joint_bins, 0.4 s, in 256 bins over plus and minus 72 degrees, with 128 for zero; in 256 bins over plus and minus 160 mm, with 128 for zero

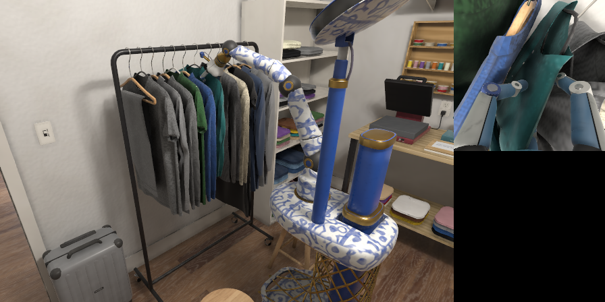R joints 7 24 36 49 -33 65 112, 692 91 1379, 76 -2 -66, -1 -100 1, 43, tips 0 -11 143, 30 21 147, -32 24 147. Torso joints 543. Camera -485 1014 1633, 68 -61 -41, -67 -74 -1

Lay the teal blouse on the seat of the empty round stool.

123 126 125 125 123 131 132 50 128 128 128 128 128 128 128 128 128 128
